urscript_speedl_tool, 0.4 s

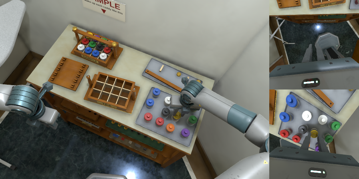R 252 1006 350, 0 100 0, 100 0 -7, 30. L -301 839 238, 0 100 0, 96 0 -29, 17. Base. Camera 1087, 3 90 43, 100 -3 0

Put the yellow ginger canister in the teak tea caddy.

speedl(in_tool([-0.001, -0.001, 0.013, 0.00, 0.00, 0.00]), a=5) # right
rq_move(195) # right
speedl(in_tool([0.000, 0.000, 0.000, 0.00, 0.00, 0.00]), a=5) # left
rq_move(221) # left
set_base([0.000, 0.000, 0.000])
